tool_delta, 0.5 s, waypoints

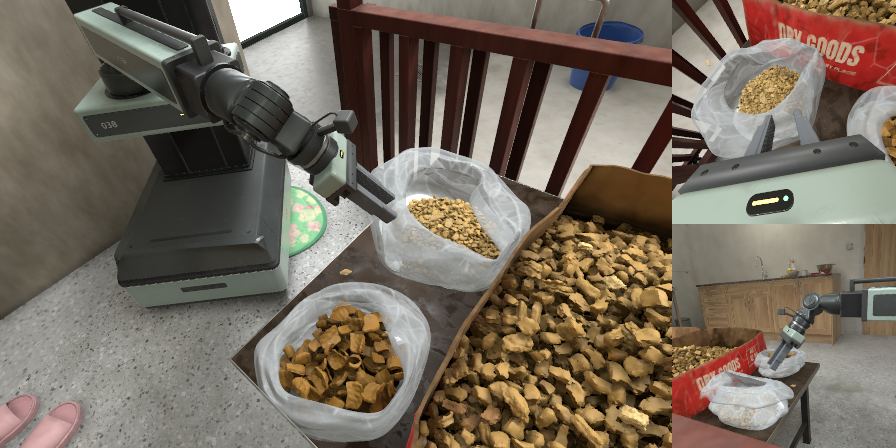R 33 453 465, 64 76 -2, -3 0 -100, 34. Camera 582, -9 72 69, 99 12 0

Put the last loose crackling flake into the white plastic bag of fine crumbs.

R428541463492486512500
